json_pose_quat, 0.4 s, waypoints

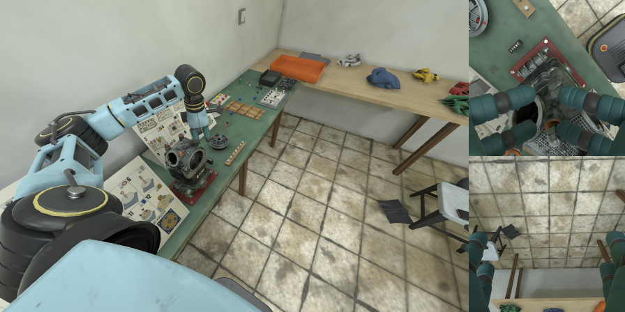R 419 -341 1137, 34 0 -94, 0 100 0, 112, tips 19 -66 131, 19 66 131, -19 66 131, -19 -66 131. L 457 388 1024, 0 0 -100, -66 -75 0, 18, tips 19 17 109, 19 -17 109, -19 -17 109, -19 17 109. Base. Head 31 49. Camera 120 40 1465, 56 34 -75, 52 -85 0
{"right": {"position": [0.419, -0.341, 1.137], "rotation": [0.172, 0.001, 0.985, 0.002], "gripper": 0.112, "thumb": [0.019, -0.066, 0.131], "index": [0.019, 0.066, 0.131], "middle": [-0.019, 0.066, 0.131], "ring": [-0.019, -0.066, 0.131]}, "left": {"position": [0.457, 0.388, 1.024], "rotation": [0.000, 0.936, -0.352, 0.000], "gripper": 0.018, "thumb": [0.019, 0.017, 0.109], "index": [0.019, -0.017, 0.109], "middle": [-0.019, -0.017, 0.109], "ring": [-0.019, 0.017, 0.109]}, "base": [0.000, 0.000, 0.000], "head": [0.548, 0.850]}

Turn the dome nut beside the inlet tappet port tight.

{"right": {"position": [0.418, -0.341, 1.138], "rotation": [0.171, 0.001, 0.985, 0.002]}, "left": {"position": [0.436, 0.392, 1.024], "rotation": [0.002, 0.936, -0.352, 0.000], "gripper": 0.017, "index": [0.019, -0.017, 0.108]}}
